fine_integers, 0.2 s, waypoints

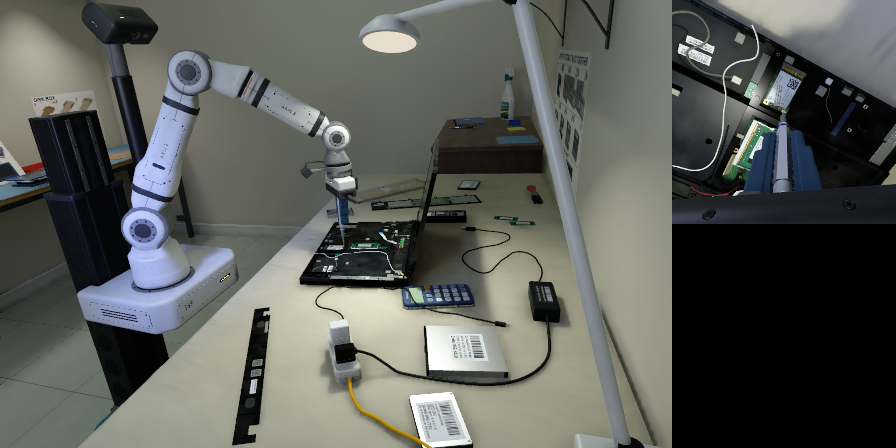R 504 241 94, 0 0 -100, -68 74 0, 11. Base. Camera 962 -798 505, -39 85 -35, 92 39 -9
50357,24076,9409,-11387,29248,-20,1130,0,0,0

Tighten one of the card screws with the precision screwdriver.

50368,24080,9486,-11769,29097,-19,31,12,2,0
